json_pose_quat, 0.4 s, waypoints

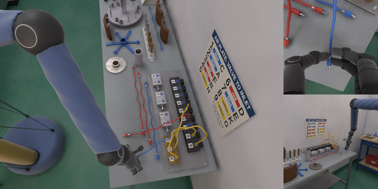R -119 -1055 43, 9 -14 -99, -82 -58 0, 3, tips 0 -15 159, 15 9 160, -15 12 160. Base. Camera -252 -1130 1041, 46 7 -88, 13 -99 -1
{"arm": {"position": [-0.119, -1.055, 0.043], "rotation": [0.040, 0.886, -0.457, 0.072], "gripper": 0.003, "thumb": [0.000, -0.015, 0.159], "index": [0.015, 0.009, 0.160], "middle": [-0.015, 0.012, 0.160]}, "base": [0.000, 0.000, 0.000]}

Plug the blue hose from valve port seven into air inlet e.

{"arm": {"position": [-0.118, -1.056, 0.050], "rotation": [0.043, 0.883, -0.461, 0.077], "gripper": 0.000, "thumb": [0.000, -0.011, 0.157], "index": [0.015, 0.008, 0.159], "middle": [-0.015, 0.008, 0.159]}}
